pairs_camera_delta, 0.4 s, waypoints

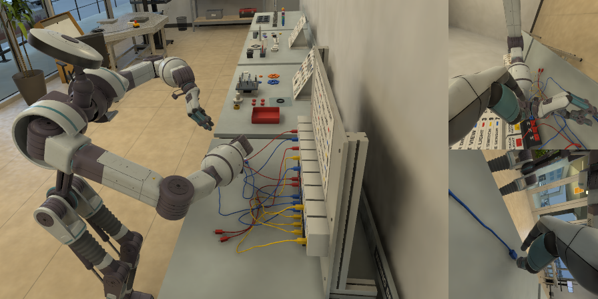R -35 81 1725, 5 34 94, -100 -3 6, 8, tips 21 38 153, 23 79 155, 8 54 93. L -65 -108 1566, 67 69 25, 14 -45 88, 9, tips 22 -37 153, 23 -78 155, 8 -55 93. Base. Camera 1830, -6 -86 -50

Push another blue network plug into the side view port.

R: position x=+1 y=+20 z=+12 rotation rx=+0.0 ry=+0.5 rz=+0.2 grip=+1 thumb thumb_x=+0 thumb_y=+0 thumb_z=+0 index index_x=+0 index_y=+0 index_z=+0 middle middle_x=+0 middle_y=+0 middle_z=+0 | L: position x=+0 y=+0 z=+0 grip=+1 thumb thumb_x=+0 thumb_y=+1 thumb_z=+1 index index_x=+0 index_y=-1 index_z=+0 middle middle_x=+0 middle_y=+0 middle_z=+0
